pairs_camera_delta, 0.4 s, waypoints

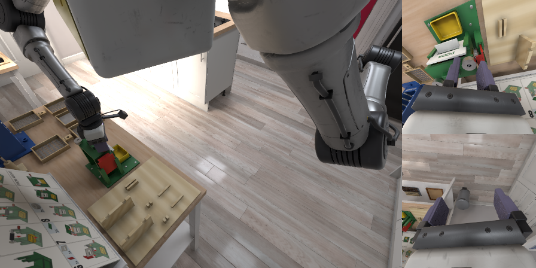R 465 -81 662, -4 64 77, 91 34 -23, 94. L -358 36 718, -3 70 72, 39 67 -64, 35. Base. Camera 721, 3 -69 -72

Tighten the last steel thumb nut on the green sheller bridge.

R: position x=+0 y=+0 z=+0 | L: position x=+0 y=+2 z=+1 rotation rx=+1.4 ry=-38.5 rz=-39.6
